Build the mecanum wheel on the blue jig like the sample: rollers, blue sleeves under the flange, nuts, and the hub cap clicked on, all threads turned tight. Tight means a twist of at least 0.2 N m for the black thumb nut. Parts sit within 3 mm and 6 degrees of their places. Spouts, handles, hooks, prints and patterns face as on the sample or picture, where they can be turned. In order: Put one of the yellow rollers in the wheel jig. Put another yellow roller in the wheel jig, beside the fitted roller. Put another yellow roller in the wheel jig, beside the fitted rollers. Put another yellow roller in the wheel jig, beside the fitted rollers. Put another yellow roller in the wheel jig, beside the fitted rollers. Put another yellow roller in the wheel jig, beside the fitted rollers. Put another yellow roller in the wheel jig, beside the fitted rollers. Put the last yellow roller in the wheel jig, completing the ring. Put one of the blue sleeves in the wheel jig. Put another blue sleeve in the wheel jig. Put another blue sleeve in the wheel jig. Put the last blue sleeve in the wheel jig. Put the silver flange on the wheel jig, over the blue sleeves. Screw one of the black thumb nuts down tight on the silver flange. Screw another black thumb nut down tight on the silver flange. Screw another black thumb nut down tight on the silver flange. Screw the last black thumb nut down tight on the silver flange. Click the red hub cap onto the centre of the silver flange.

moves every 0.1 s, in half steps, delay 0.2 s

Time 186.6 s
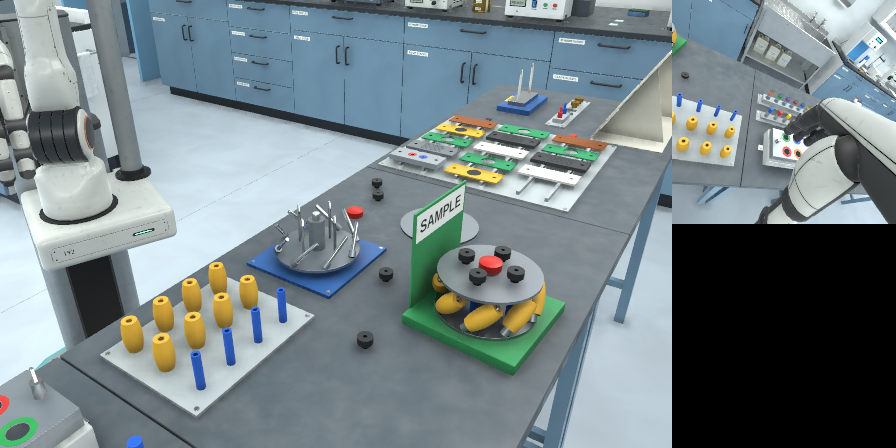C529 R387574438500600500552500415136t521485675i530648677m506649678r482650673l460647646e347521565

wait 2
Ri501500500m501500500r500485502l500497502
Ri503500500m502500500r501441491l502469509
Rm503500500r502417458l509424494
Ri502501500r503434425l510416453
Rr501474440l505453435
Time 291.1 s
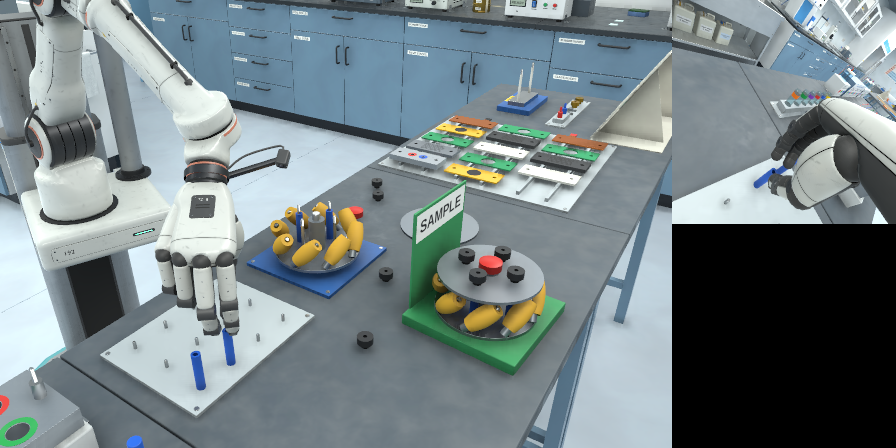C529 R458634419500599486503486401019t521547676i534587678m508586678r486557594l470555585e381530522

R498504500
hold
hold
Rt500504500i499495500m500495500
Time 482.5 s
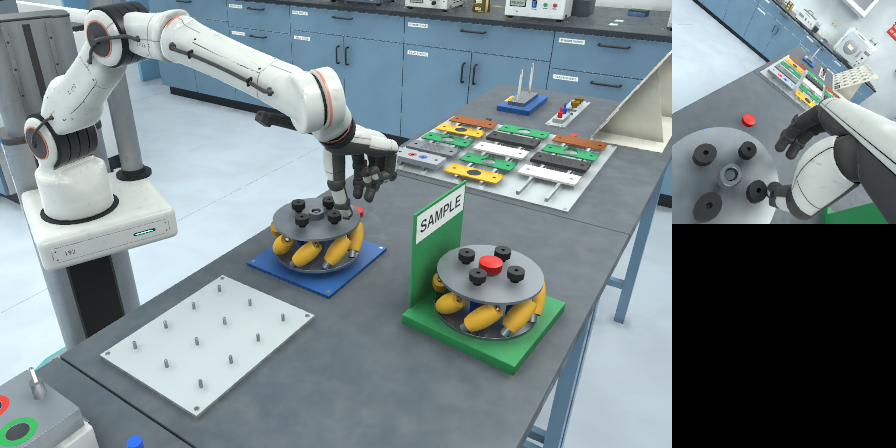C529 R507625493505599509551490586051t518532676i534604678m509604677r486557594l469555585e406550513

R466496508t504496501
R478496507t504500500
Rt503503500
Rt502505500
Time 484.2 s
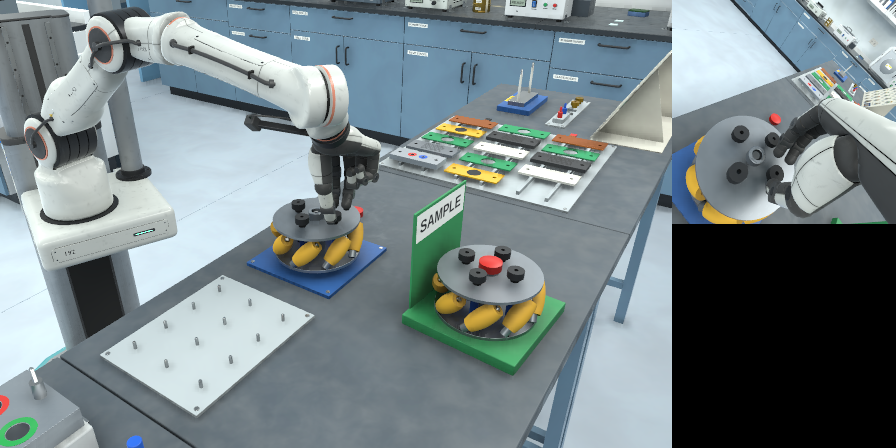C529 R498625489501600503528497596031t522540675i533592677m508592676r486557589l470556580e407552511

R496506500498492502500t500507499i500497500m500497500r500501496l500501497
R498508502t500507499i500497500m500497500r500501496l500501497
R498506502t500507499i500497500m500497500r500501496l500501497
Rt500507499i500497500m500497500l500501497
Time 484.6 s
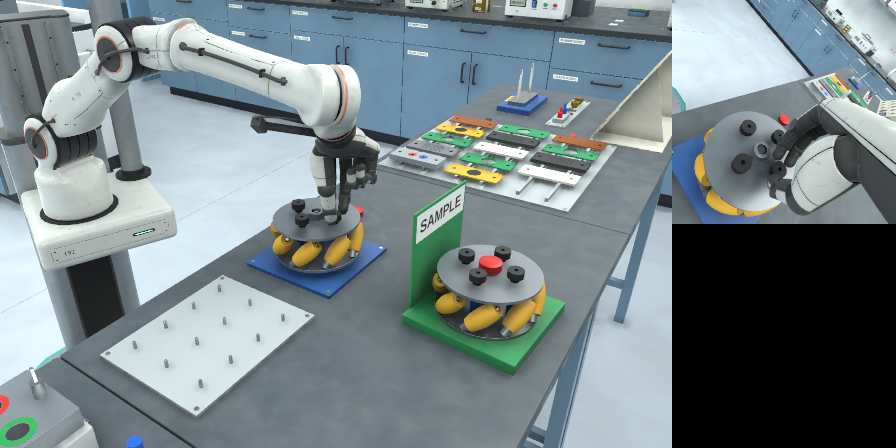C529 R498626488500600500519500598022t523545674i533588676m508588675r486558584l470558576e410556510

Rt500507499i500497500m500497500r499502498
Rm500498500
Rt499503500i500499500m500500501r499502499
R498506504t500510497i499496499m500497499r500501500l500500501
Rt501521493i498491497m500492497r500500501
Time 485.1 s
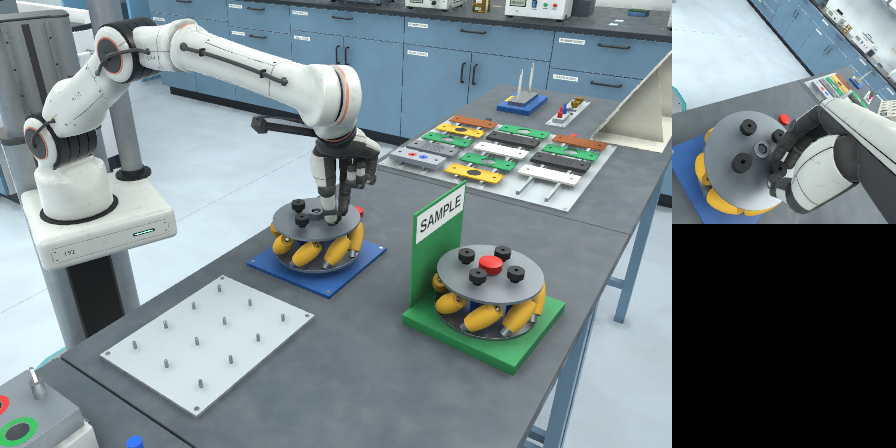C529 R498626488500600500519500598019t523545675i533586677m508585676r486560580l469559572e410556510

Rt502525492i498489497m500491496
R500504506t502526491i498488496m500490496r500501499l501500500
hold
hold
R498506504t501527491l500500499
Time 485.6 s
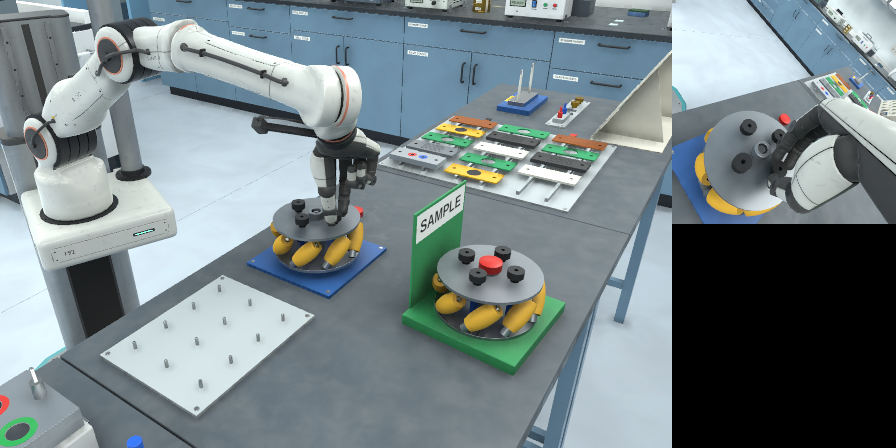C529 R498627488500600500519500598016t523546675i533584677m509583676r486561580l469559573e410556510

hold
R498506504500510500500
R500506504500528500500
R500504504502542500500
R500504504502546498500
R500504504500546498500
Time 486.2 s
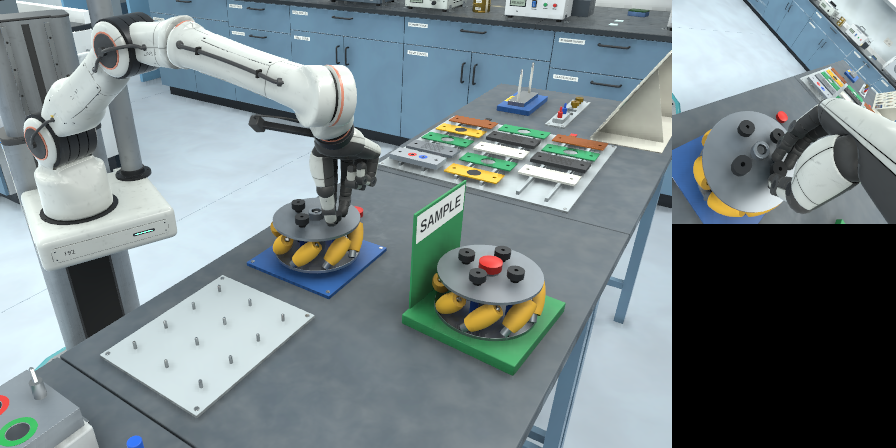C529 R498627488499600499528501596016t522546675i533584677m509583676r486561580l468559572e408553511

R500504504500548498500
R502504502500548498500t506527491i499490497
R502504502500548498500
R502504502500548498500
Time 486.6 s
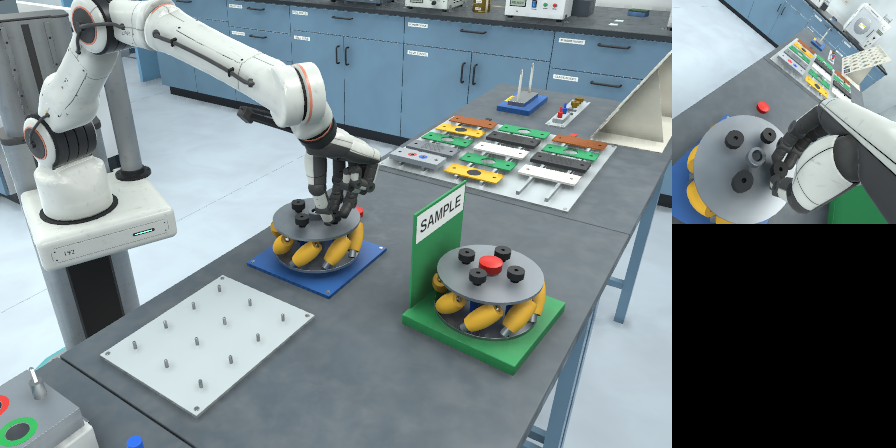C529 R498627488499600500559501581016t519546675i533583676m509584676r486561580l468559572e400543515

R500504502500548498500
R500504502498548498500t509527491i498492497m499489496
R502504500498548498500
R502504500498548498500t511527491m499488495
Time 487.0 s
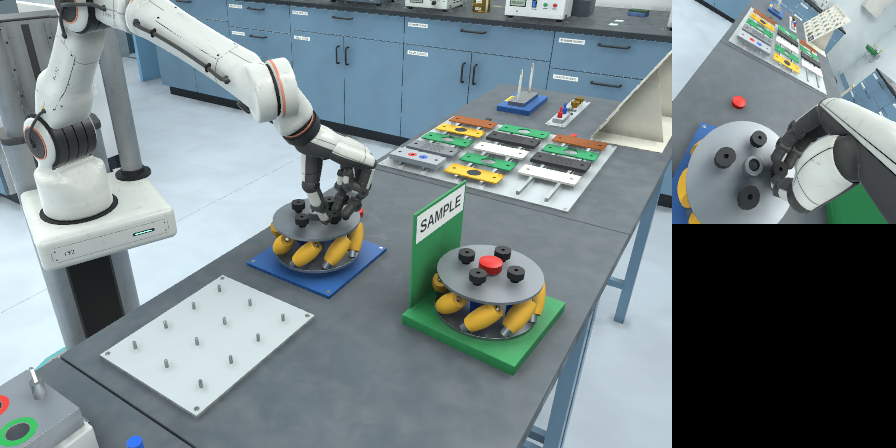C529 R498627488498600501583501556016t518546675i534582676m509584676r486561580l468559572e392536521

R500504500498548498500
R500504502498546498500t513527491
R500504500500540498500
R500504500500530498500
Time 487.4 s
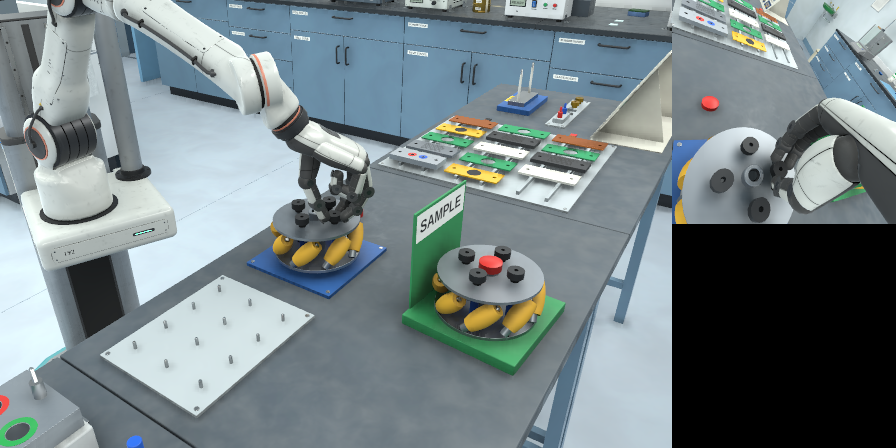C529 R498627488499600501597501525015t517546675i534582676m509584676r486561580l468559572e385530527

R502504500498524498500t515528491i497491497
R502504500498516498500
Rt516527491
hold
